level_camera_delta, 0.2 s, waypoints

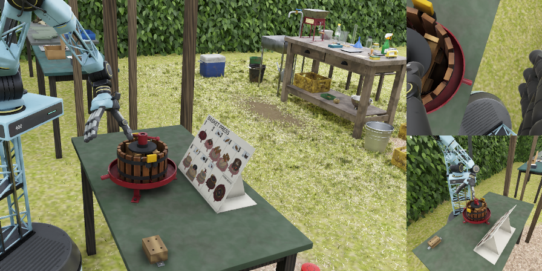R -342 653 1519, 25 79 -56, -73 -23 -65, 152, tips 0 -92 176, 30 91 178, 0 91 178, -30 91 178. Base. Camera 909, 2 38 92, 100 -6 0

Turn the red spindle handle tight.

R501501505499499501500t500496499i500500500m500500500r500501500 B499500500
